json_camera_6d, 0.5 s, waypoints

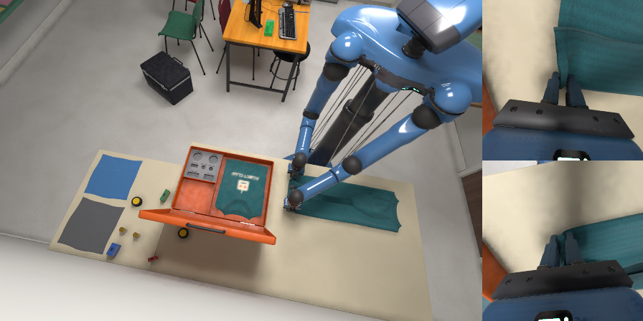R 331 95 1486, 3 45 89, 98 14 -10, 17. L 289 288 1391, 3 45 89, 98 14 -11, 18. Base. Camera 1377, 5 -43 -90
{"right": {"position": [0.331, 0.095, 1.486], "rotation": [0.170, -0.883, 0.437, 0.985, 0.139, -0.104], "gripper": 0.017}, "left": {"position": [0.289, 0.288, 1.391], "rotation": [0.178, -0.880, 0.440, 0.984, 0.144, -0.109], "gripper": 0.018}, "base": [0.000, 0.000, 0.000]}

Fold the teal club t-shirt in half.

{"right": {"position": [0.336, 0.097, 1.488], "rotation": [0.174, -0.882, 0.437, 0.984, 0.144, -0.101], "gripper": 0.007}, "left": {"position": [0.296, 0.291, 1.395], "rotation": [0.179, -0.884, 0.432, 0.983, 0.147, -0.107], "gripper": 0.007}, "base": [0.000, 0.000, -0.001]}
